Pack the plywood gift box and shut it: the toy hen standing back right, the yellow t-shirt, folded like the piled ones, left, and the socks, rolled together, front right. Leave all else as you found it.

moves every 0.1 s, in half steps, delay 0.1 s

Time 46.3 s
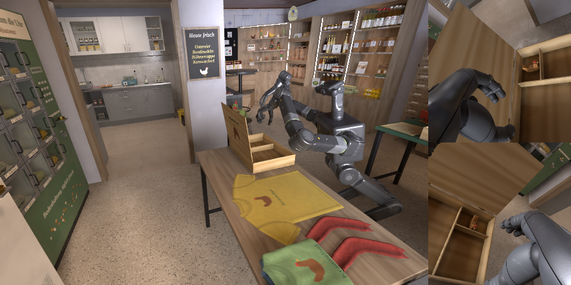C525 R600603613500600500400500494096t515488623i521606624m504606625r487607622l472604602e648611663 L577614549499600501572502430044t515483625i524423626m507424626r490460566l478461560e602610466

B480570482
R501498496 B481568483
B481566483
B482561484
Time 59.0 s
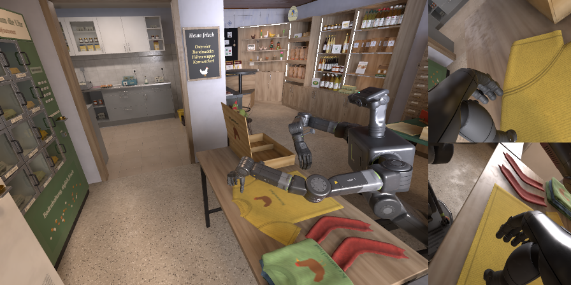C525 R625669508501600500518500402055t515513625i521582625m504585625r488584622l472586609e655629598 L525679477500600500537500407058t515490624i521417625m504416625r488416622l473417611e599642420

R504556498500496500500e498524499 L506518499
R504556498 L504516501500502500500
R503546497 L504512501
R503534500 L504508501500502500500
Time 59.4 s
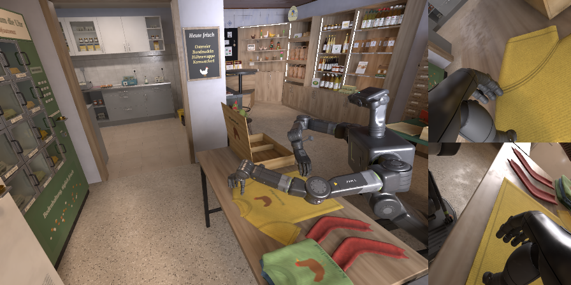C525 R626681508501600500520500402058t515511625i521583625m504584625r488584622l472586609e655634598 L525683477501600500535500406058t515490624i521417625m504416625r488416622l473417611e600644420

R503516500 L503504500
L504500498
hold
hold
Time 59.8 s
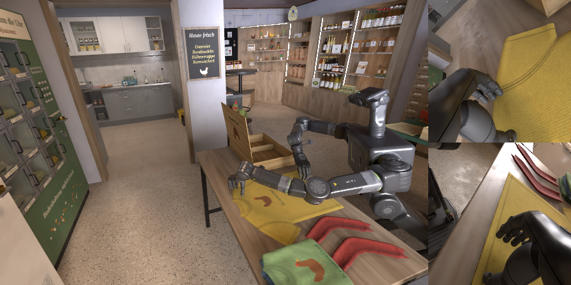C525 R626684508501600500520500402058t515511625i521583625m504584625r488584622l472586609e655636598 L525684477501600500534500406058t515490624i521417625m504416625r488416622l473417611e600644420

L503498500
hold
R500498500
hold
R500498500
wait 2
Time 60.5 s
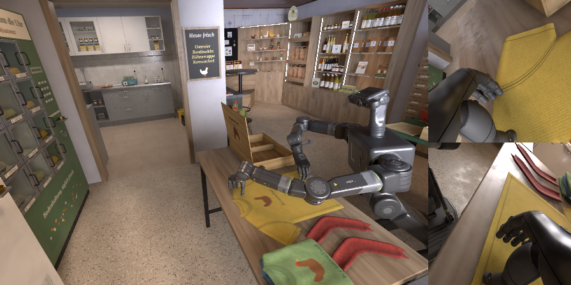C525 R625684508501600500520500402058t515511625i521583625m504584625r488584622l472586609e655636598 L525684477501600500534500406058t515490624i521417625m504416625r488416622l473417611e600644420

L503498500
R501502498 L503502500
R501504498 L503504500
R501506498 L503504500
R503504500 L501504498
R503504500 L503504500
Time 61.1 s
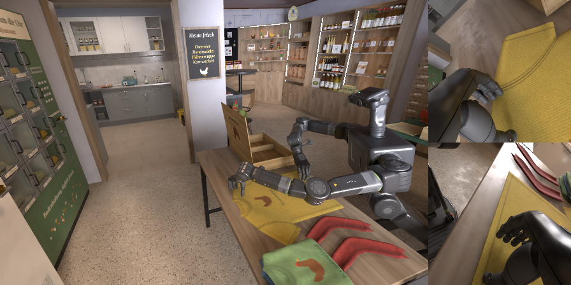C525 R625686508501600500520500402058t515511625i521583625m504584625r488584622l472586609e655636598 L525685477501600500534500406058t515490624i521417625m504416625r488416622l473417611e600645420

R502504501 L503504500
R500504500 L503504500
R500504500 L501504498
R501506498 L501504498
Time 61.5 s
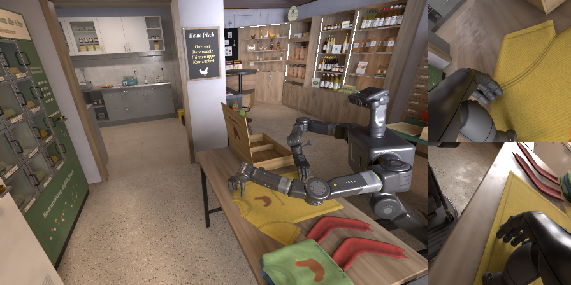C525 R625687508501600500520500402058t515511625i521583625m504584625r488584622l472586609e655637598 L525687477500600500534500406058t515490624i521417625m504416625r488416622l473417611e600645420

L501506498
Li500499500
R502504501 L501506498500500500500
hold
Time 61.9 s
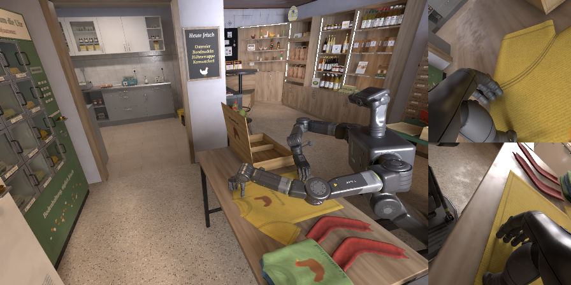C525 R625687508501600500520500402058t515510625i521583625m504584625r488584622l472586609e655637598 L525687477500600501534501406058t515490624i521417625m504417625r488416622l473417611e600645421

Lt500499500
Rt500503500i500497500m500497500r500497500l500497500 L503504497t500496500i500503500m500503500r500503500l499495498
R501504498t500505500i500495500m500495500r500495500l500495500 L504504495t500494500i500505500m500505500r500505500l499497498
R504504495r500495500l500495500 L504506493l499497498
R504502493i500495500m500495500r500495500l500495500 L504506493t500495500i500505500m500505500r500505500l500497498
R504502493500498500500t500505500i500495500m500495500r500495500l500495500 L504504493t500495500i500505500m500504500r500505500
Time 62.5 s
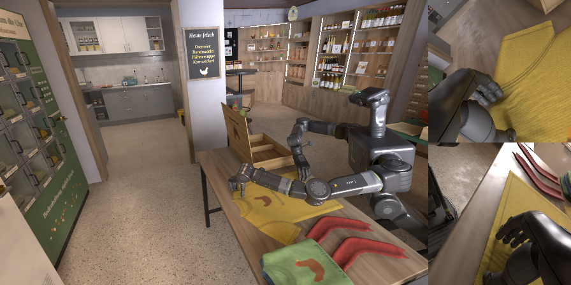C525 R625687507501600500520500402052t515512625i521579625m504580625r488579622l472581609e655637597 L526687477500600500534500406051t515487624i521421625m504421625r488420622l473417611e600646419

R502504494i500495500m500495500r500495500l500495500 L504506493i500505500m500505500r500505500l499497498
R504504495t500505500i500495500m500496500r500495500l500495500 L505506491t500496500i500505500m500504500r500505500l499492498
R505504494t500505500i500495500m500496500r500495500l500495500 L505506491t500496500i500505500m500504500r500505500
R505504494t500505500i500495500m500496500r500495500l500495500 L505506491t500496500i500505500m500504500r500506500
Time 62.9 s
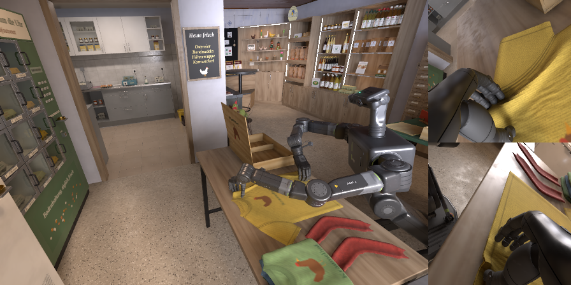C525 R626687506500600500521500402044t515515625i521574625m504574625r488573622l472574609e654637597 L526687476500600500534500406042t515483624i521426625m504426625r488427622l473414610e600646418

R505504494t500506500i500495500m500496501r500495500l500495500 L505506491t500496500i500505500m500504500r500506500
R505502494i500495500m500496501r500495500l500495500 L505506491t500496500i500505500m500504500r500506500
R504504493t501506500i500494500m500495500r500495500l500495500 L505506491t500496500i500505500m500504500r500506500
R504504493t501506500i500494500m500495500r500495500l500495500 L504506493i500505500m500504500r500506500
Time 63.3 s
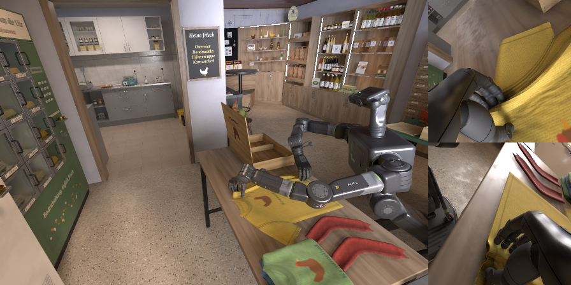C525 R626687505500600500521500402035t514519625i521568626m504569625r488567622l472568609e653637596 L526687475500600501534501406033t515479624i521431625m504431625r488434622l472410609e600647416

R505504494t501506500i500494500m500495500r500495500l500495500 L504506493t500497500i500505500m500504500r500506500
R505504494t500507500i500494500m500495500r500495500l500495500 L503506490t500497500i500506500m500504500r500506500
R505504494t500507500i500494500m500495500r500495500l500495500 L503508490t500497500i500506500m500504500r500506500
R505504494t500508500i500493500m500495500r500495500l500495500 L503508490t500497500i500506499m500504500r500506500
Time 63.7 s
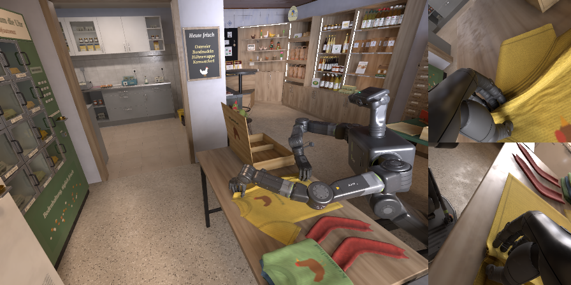C525 R626687504501600500521500402024t515524625i521562626m504563625r488560622l472562609e653637595 L527687474500600501534501406024t516475624i521436626m504436625r488441622l472410609e601647415

R505504494t501508499i500493499m500495500r500495500l501495500 L505506491t499497500i500506499m500504500r500506499
R502504494t501508499i500493499m500495500r500494500l501494500 L505506488t499497500i500506500m500504500r500506499
R502504494t501508500i500493500m500495500r500494500l500495500 L503506490t499498500m500504500r500505500
R505502494t500506500m500495500r500494500l500495500 L503506490t499498500i500504500m500504500r500504500
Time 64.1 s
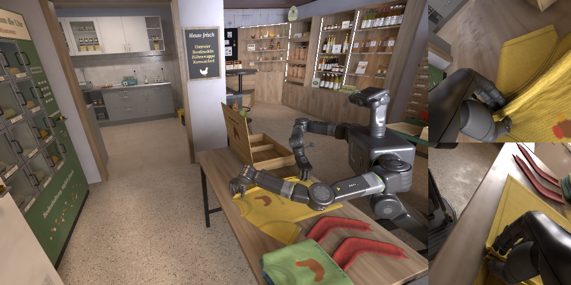C525 R627687503501600500521500402009t515531624i521554626m504557625r488554622l473555609e652637595 L527687473500600501534501406013t515470624i521443625m504441625r488449621l472410609e601647414

R505502494t500506500i500494499m500495500r500494500l500495500 L505508491t500497501i500506500m500504501r500504500
R505504494t501503499i500494498m500495500 L505506491m500504501
Rm500494500 Lt500497500i500506499m500505500
Rt501507498i500497499m500499499 L502508494t500495500i500506499m499506500
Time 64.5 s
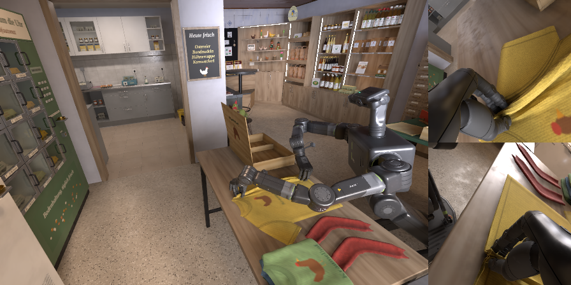C525 R627687502500600500521500402005t514531625i521550626m504551626r487548622l472550609e652637594 L527687472500600501534501406006t515467625i521447626m505446626r488453622l472410609e601648413

Rt502516496i499494498m500498498 Lt500495500i500505499m499505500
Rt503524493i499490496m501497497 Lt500495500m500505500
Rt503529490i499486494m501494497 Lt500494498i500504499m500502499
Lt501485495i499509497m501504498
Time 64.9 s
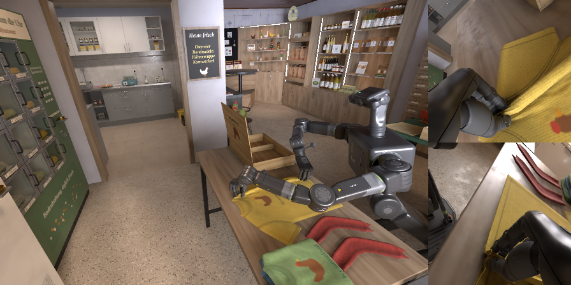C525 R627687502500600500521500402002t514534625i521551626m504552625r488547622l472549609e652637594 L527687472500600501534501406001t515466625i521450626m504451626r488453622l472410609e601648413

Ri497486494 Lt502477491i498514494m501506496l500501500
Rt503527490 Lt502474490i498514494m501507497
Rm500492497 Ll500501500
Lm500507497l500502501
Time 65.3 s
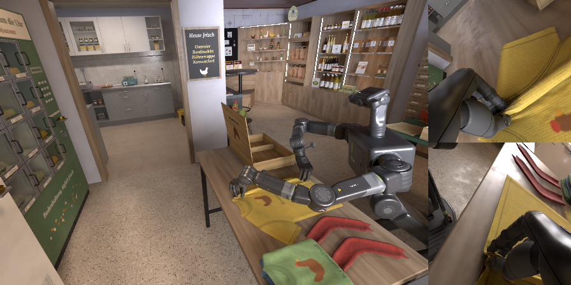C525 R627687502500600500521500402001t514535625i525549625m504552626r487547622l472549609e652637594 L527687471500600500534500406000t515466625i520450625m504451625r488453622l472411609e601648413

Rt504527489m500492496 Li500515494
Rt504528489i495486494
Ll500499500
R503496497 L502502494
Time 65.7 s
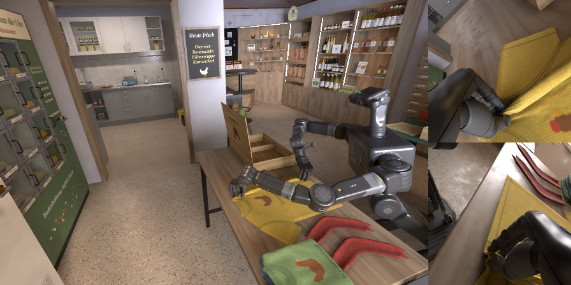C525 R627687502500600500521500402000t514535625i526548625m504552626r487547622l472549609e652637594 L527687471500600500534500406000t514466625i519451625m504452625r488454621l472412610e601648413

R504486495i493489495 L502490491
R506472490 L502476486
R510458485499502502500 L503460481499498502500
R512454479i497487494 L508454478497498503500
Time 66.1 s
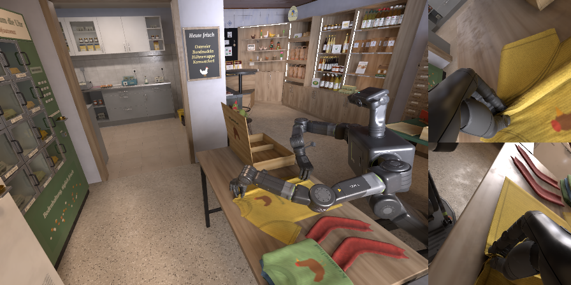C525 R628683501501600500521500402001t512535625i522549625m503552626r487547622l472549609e651635594 L527684470500600500534500406000t514466625i519451625m504452625r488454621l472412610e601646411

R512458473497502500500 L512456473
R513462469496502499500 L511460468499498504500
R511464465494502498500 L511462465
R514464462496502499500i495491496 L511464462500498503500
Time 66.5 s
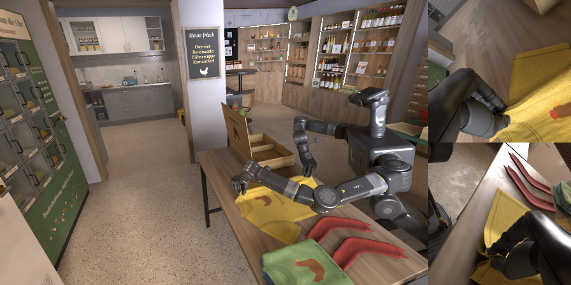C525 R630675495500600498519498402000t511535625i525545624m503552626r487548622l472549609e648632591 L529676464498600499536500407000t514466625i519451625m504452625r488454621l472412610e602644404

R515466460496502499500e478478476 L512464461499498502500
R515466460496502499500m501491496 L513464459497498503500
R514466462496502499500i497488495r500499499 L515464460497498503500
R514466462496502499500 L515464460500498503500
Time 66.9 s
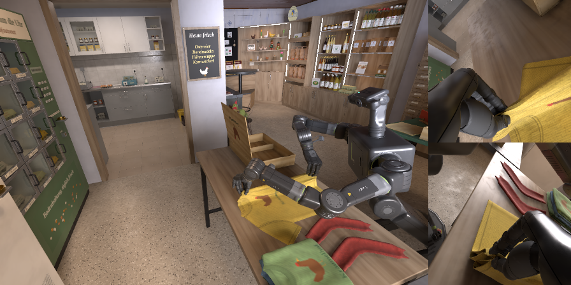C525 R632669487501600495518495402000t510536625i522547625m503552626r487548622l472549609e643628586 L531669456496600498537499407000t514466625i519451625m504452625r488454621l472412610e604643397

R514466462496502499500 L514464462500498503500
R514466465496504499500i495490495 L512464463499498502500
R514464465 L513464466499498502500
R513464466497502500500i496489495 L514464465499498502500
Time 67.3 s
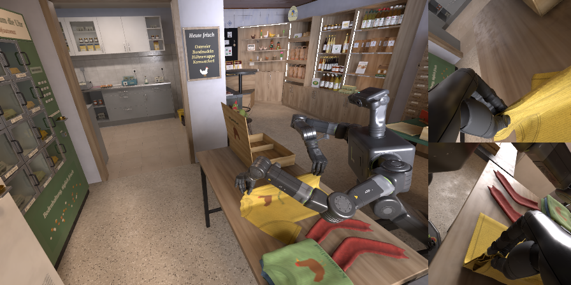C525 R634662479502600492516492402000t510536625i522548625m503552626r487548622l472549609e640624581 L533662448494600497538500408000t514466625i519451625m504452625r488454621l472412610e606641391

R514466465497502500500i500486494 L515464466497498503500
R514466465494504501500 L514464465e513484475
R514466465 L514464465499498502500e512484476
R513464466496502499500 L514464465499496502500e512484476
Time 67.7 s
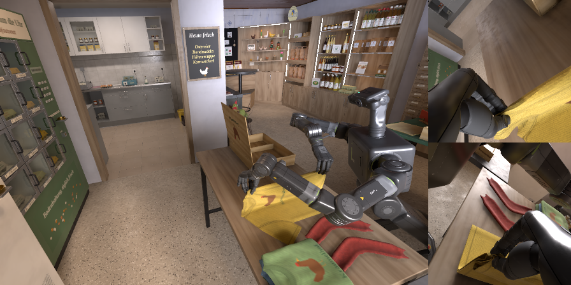C525 R637655472502599490514490402000t508536624i517549625m503553626r487548622l472549609e637619576 L536656441493600496539500408000t514466625i519451625m504452625r488454621l472412610e609638386

R514466465497502500500 L514464465
R514466465497502500500e490468471 L514464465499498502500
R514466465497502500500 L512464463500498503500
R511468468496502499500 L514468468
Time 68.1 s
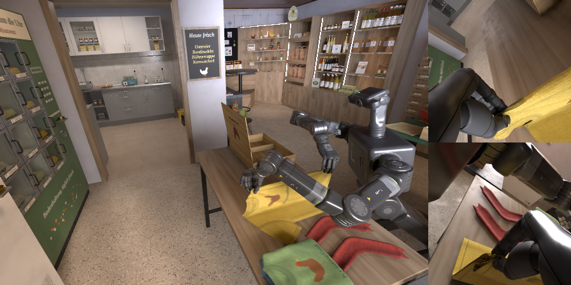C525 R639649464502599488513488402000t508536624i517549625m503553626r487548622l472549609e635613569 L538649433492600496541499409000t514466625i519451625m504452626r488454621l472412610e611635381

R511476475 L511474475499498502500
R507484485497502500500 L507482485
R505492494
hold
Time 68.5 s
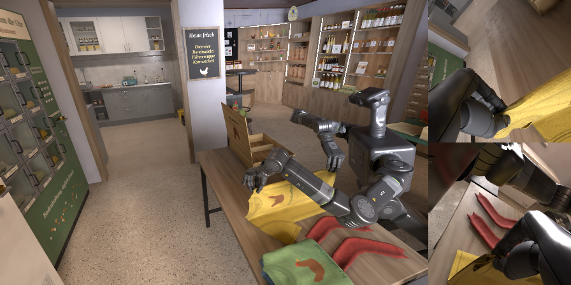C525 R640644459502599486512486402000t508536624i517549625m503553626r487548622l472549609e634611566 L540645428491599495542500409000t514466625i519451625m504452626r488454621l472412610e612634379

hold
hold
hold
R503498503
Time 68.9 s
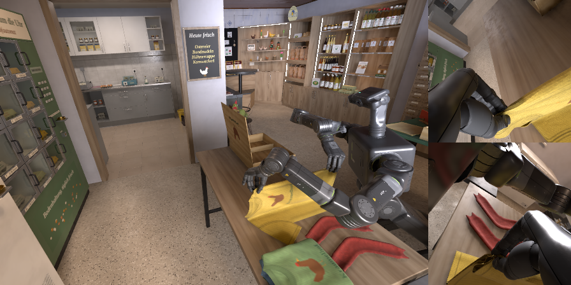C525 R640644459502599486512486402000t508536624i517549625m503553627r487548622l472549609e634611566 L539645428491599495542500409000t514466625i519451625m504452626r488454621l472412610e612634379

L502496504
hold
R503498503
hold
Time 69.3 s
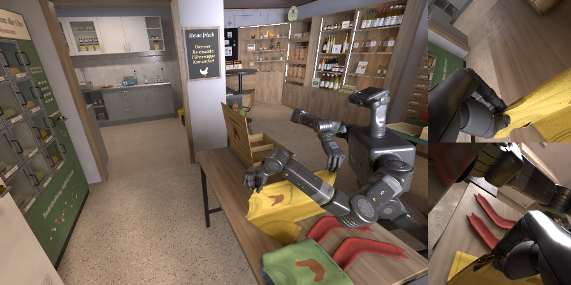C525 R640644459502599486512486402000t508536624i517549625m503553627r487548622l472549609e634611566 L539645429491599495542500409000t514466625i519451625m504452626r488454621l472412610e612634380

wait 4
R501504508 L502504507
R500512513 L500510513
R499518520500498500500 L496518520500502500500
R498522524 L494520526501502498500
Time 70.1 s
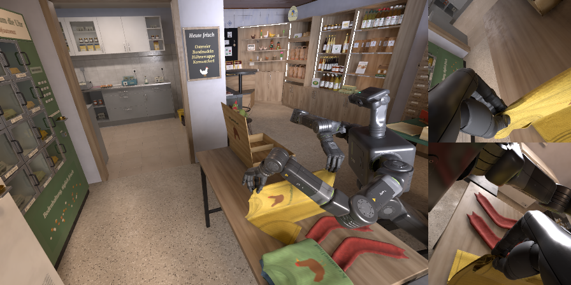C525 R640646461502599486512486402000t508536624i517549625m503553627r487548622l472549609e634613569 L539646430491599495542500409000t514466625i519451625m504452626r488454621l472412610e612635380

R495524527 L495522527501502498500
R495524527500498500500 L495522527501502498500
R497522526 L495522525
R498524524502498501500 L494522526501502498500
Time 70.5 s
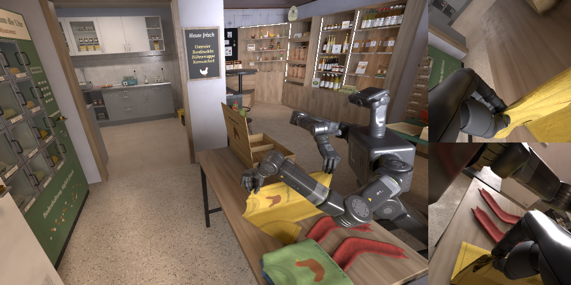C525 R639651466502599486513486402000t509536624i517549625m503553627r487548622l472549609e636618573 L537651435492600496541500409000t514466625i519451625m504452626r488454621l472412610e610637383

R495524525502498501500 L495522527
R494524526 L495522527501502498500
R494524526500498500500 L495522527
R497524526e512518523 L493522528498502499500
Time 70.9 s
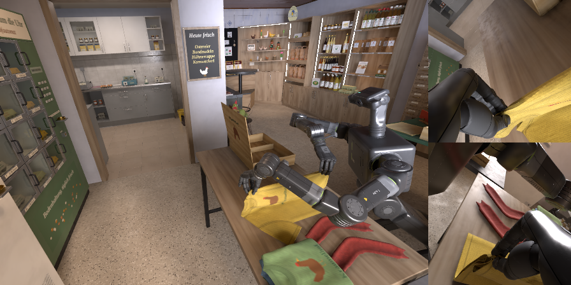C525 R637656471502599487515487402000t509536624i517549625m503553626r487548622l472549609e637622577 L536656440493600497540500408000t514466625i519451625m504452625r488454621l472412610e608639386

R497524526e514516524 L493522528498502499500
R495522527 L493520528498502499500
R494522526500498500500 L495520527497500497500
R495522525 L495522527497500497500
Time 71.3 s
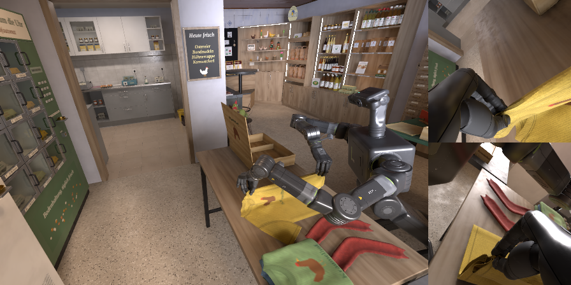C525 R636661476502599487515487402000t509536624i517549625m503553626r487548622l472549609e640626582 L534661446495600496538499408000t514466625i519451625m504452625r488454621l472412610e606640391

R494522526 L495522527
R495524527 L493522528498502499500
R495522527 L493520528498502496500
R497522526499498502500 L494520529
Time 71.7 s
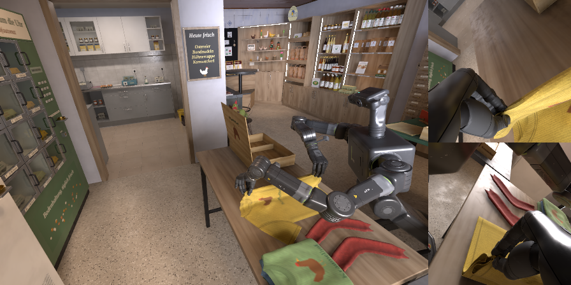C525 R634666481502599487516487402000t509536624i517549625m503553626r487548622l472549609e643630586 L532666451497600495538496408000t514466625i519451625m504452625r488454621l472412610e604642396

R494522526 L495520527497500497500
R495522525500498500500 L495522527497500497500
R494522526 L494522526497502497500
R495524527500498500500 L493522528497502497500
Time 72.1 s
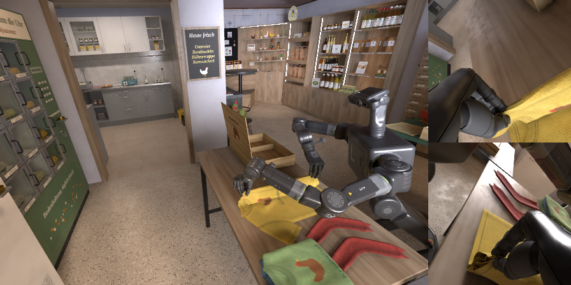C525 R633671486502599486517486403000t509536624i517549625m503553627r487548622l472549609e646634590 L531671456499600493537494407000t514466625i519451625m504452625r488454621l472412610e603642402

R495524527 L495522527497502497500
R495522527500498500500 L496522530497502497500
R494520526500498500500e517510514 L495520527498502496500
R494520526500496500500e515508513 L494520526498502496500
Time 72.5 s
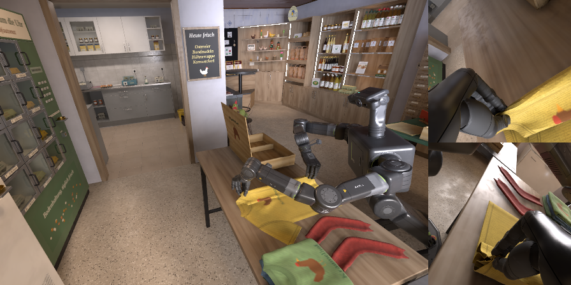C525 R631676491503599486519486403000t509536624i517549625m503553627r487548622l472549609e650638593 L529676462501600491536491407000t514466625i519451625m504452625r488454621l472412610e601643408

R494520526 L493518528498502499500
R494520529 L493520530497502500500
R494518529 L493516530497502500500
R493516530 L496516530496500499500
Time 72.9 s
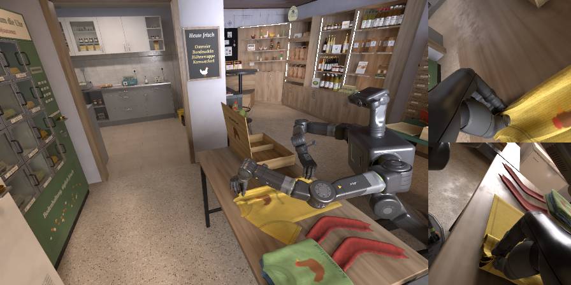C525 R630681497503599486520486403000t509536624i517549625m503553626r487548622l472549609e654640596 L528681467503599490534489407000t514466625i519451625m504452625r488454621l472412610e600642416

R494514529 L494514532
R493514530 L494514532497500500500
R495510525 L495510525497500500500
R496508517 L497506519
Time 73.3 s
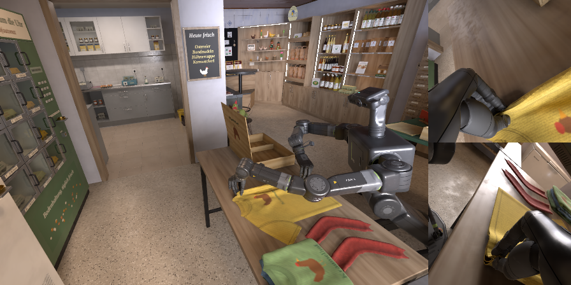C525 R628684502503599486520486403000t509536624i517549625m503553626r487548622l472549609e658642599 L526684474504599488534487407000t514466625i519451625m504452625r488454621l472412610e599641424

R498502509 L498502509
R500500503 L500500503500500500500
hold
hold
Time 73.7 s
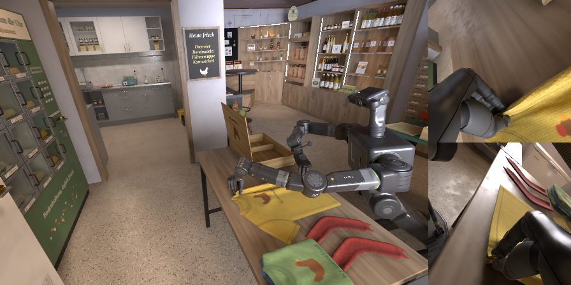C525 R627685504503599486520486403000t509536624i517549625m503553626r487548622l472549609e658642599 L525685475504599487534486407000t514466625i519451625m504452625r488454621l472412610e599640427

L504496498
hold
R501498498
hold
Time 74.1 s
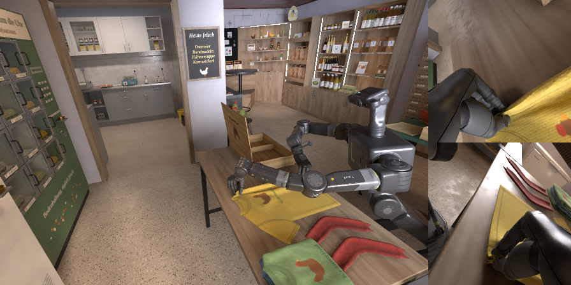C525 R627685504503599486520486403000t509536624i517549625m503553626r487548622l472549609e658642599 L525685475504599487534486407000t514466625i519451625m504452625r488454621l472412610e599640427

R501498498 L503498500
R501498498
hold
R501498498
Rt509526490i502486494r500499500 Li501514494r499499500
R502498501t508515495i502495498m501500498r499508501l498508502 L502496501t502486495i501503499m500496500r499496500l500498499
R499496504t506492500i502517502m501515500r499520502l497520502 L502496504t501507499i502481503m500478502r497475502l500501500
R499496507t505476500i501532500m501525499r500532500l500532500 L501496506t501522500i502472501m500468501r498466501l501505501
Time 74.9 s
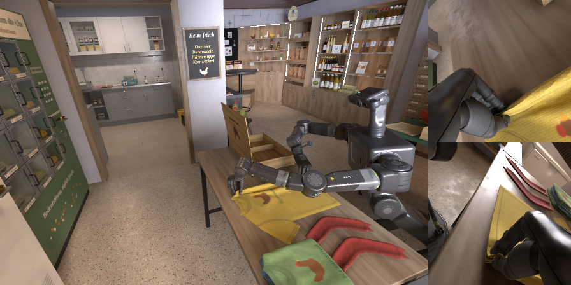C525 R627685504503599486520486403003t511536624i520552626m504557626r486556623l470557611e658642599 L525685476504599487534486407003t515464624i519447626m503445626r487447622l472413610e599640428

R499496507t505472500i501529500m501522499r501523499 L502496507t500528500i502469499m501475500l501500500
R501498506i501519498m500514499r502512498l502515498 L501496506t500519500i501481498m501487498r500484499l500498499
R501498506t500492499i500508499m500509499r501507499l502507498 L501496506i501491499m500493499r501495499l500497499
R501496506t500499500m500505500l501504499 L501496506t500501500r502497499l500497499
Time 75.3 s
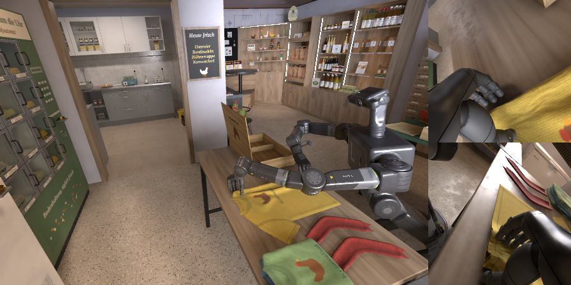C525 R627684506503599486520486403056t515510624i521582625m504580625r488580622l472583610e659642600 L525684477504599487534486407056t515490624i521417625m504420625r486418622l473417611e599639430

R499496507 L502496507m500497500
R499496507 L501496506l499496499
R501498506 L501494506
R499496504 L501494506l499497499
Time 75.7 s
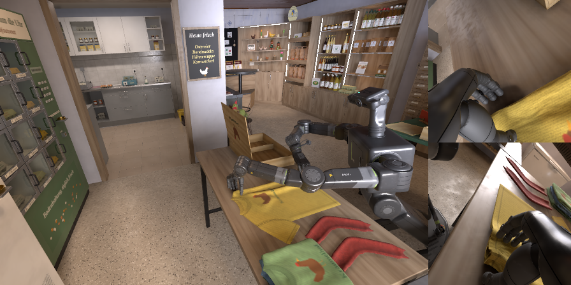C525 R626684507503599486520486403058t515510624i521583625m504583625r487583622l472586609e660642600 L524684479504599487534486407058t515490624i521417625m504417626r487416621l473416611e599637433

R499496504 L503496505
R498496506 L502498504
R501496506 L502496504
R501496506 L502494507
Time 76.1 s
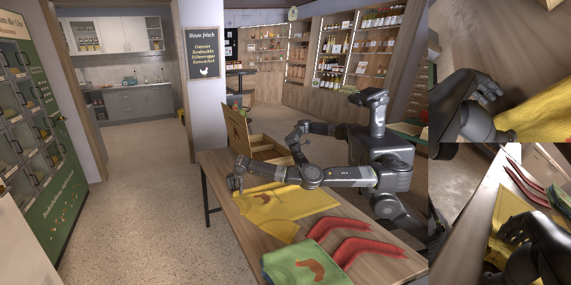C525 R626684509503599486520486403058t515510624i521583625m504583625r487583622l472586609e660642601 L524684480504599487534486407058t515490624i521417625m504417626r487416621l473417611e599636436

R501496506 L502494507
R499498507 L502496504
R501498506 L502496504
R501496506 L505496504
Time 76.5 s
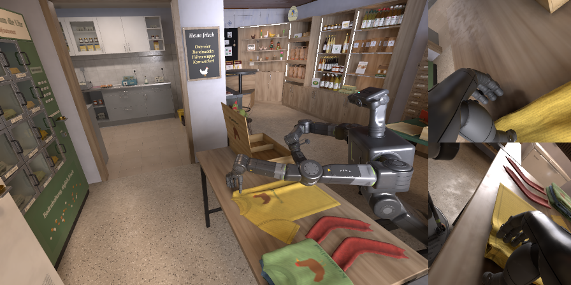C525 R625684510503599486520486403058t515510624i521583625m504583625r487583622l472586609e661642601 L523684481504599487534486407058t515490624i521417625m504417626r487416621l473417611e600633440

R499496504 L506496505
hold
hold
R501498498
hold
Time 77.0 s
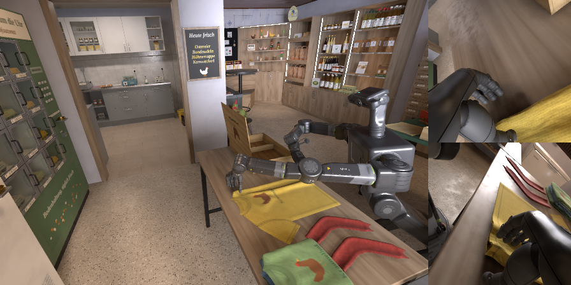C525 R625683511503599486520486403058t515510624i521583625m504583625r487583622l472586609e662642601 L523683482504599487534486407058t515490624i521417625m504417626r487416621l473417611e600633441

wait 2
R503476497504500501500e491480498 L505474497504500501500
R502452494507498504500e485464496 L509448495509500502500
R505430488510498503500 L514428486513500503500
R508424481512498502500 L519422477513500503500e495498422
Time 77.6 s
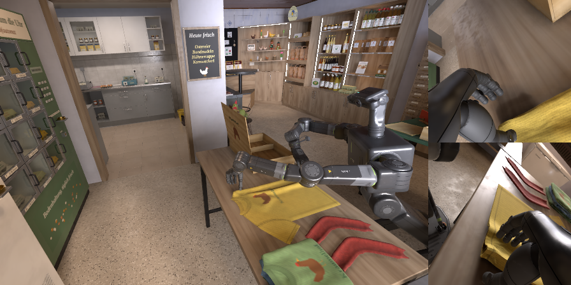C525 R625676510501600490521490403058t515510624i521583625m504583625r487583622l472586609e659636601 L524675482503600492534491406058t515490624i521417625m504417626r487416621l473417611e599635432

R513422466510500501500 L522424461510500503500
R515426450509500502500 L526426447507500501500
R521434434506500502500 L529432431507500501500
R526442422506500502500e450446450 L531440419
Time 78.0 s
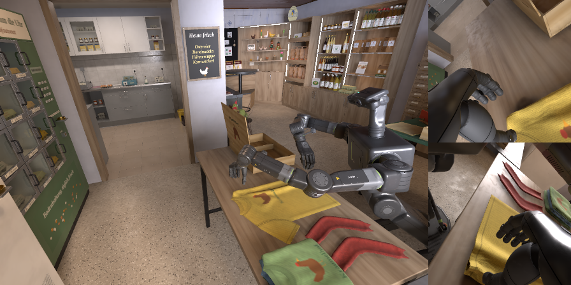C525 R628661502500600496521497402058t515510624i521583625m504583625r487583622l472586609e652627595 L529661472501600497534497406058t515490624i521417625m504417626r487416621l473417611e599634415

R528458417507500501500 L532458412504500501500
R527472415 L531474414
R525488420503500500500 L528488414503500500500
R525494420 L527494415
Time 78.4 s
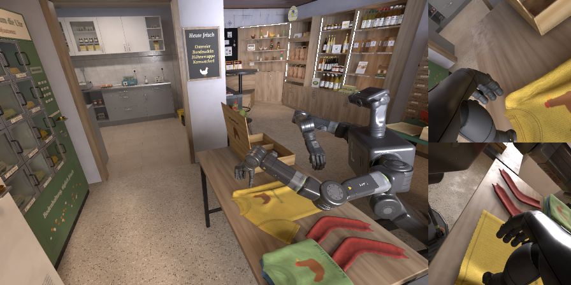C525 R633655485500600500521500402058t515510624i521583625m504583625r487583622l472586609e641618582 L534655455500600500535500406058t515490624i521417625m504417626r487416621l473417611e603636398

R528498419e461472434 L528498414
R528498417 L528496414
R524498431 L525496427
R518498450 L519496446
